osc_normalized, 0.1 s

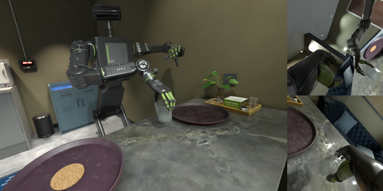R 526 -3 142, 1 -1 -100, 96 26 1, 71, tips 15 6 126, 21 92 127, 4 93 126, -12 92 122, -28 94 107. L 442 197 355, 54 -53 -65, -9 73 -68, 55, tips 15 -12 125, 21 -81 126, 4 -82 125, -13 -82 122, -28 -85 109. Camera 963 -451 363, -77 59 -25, 62 78 -8

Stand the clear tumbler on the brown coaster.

[-0.003, -0.127, 0.033, -0.003, 0.010, -0.015, -0.18, 0.000, 0.000, 0.000, 0.000, 0.000, 0.000, 0.000, 0.000, 0.000, 0.000, 0.000, 0.000, -0.001, -0.008, 0.002, 0.000, 0.000, 0.000, 0.000, 0.000, 0.000, -0.14, 0.000, 0.000, 0.000, 0.000, 0.000, 0.000, 0.000, 0.000, 0.000, 0.000, 0.000, 0.000, 0.000, 0.000, 0.000]
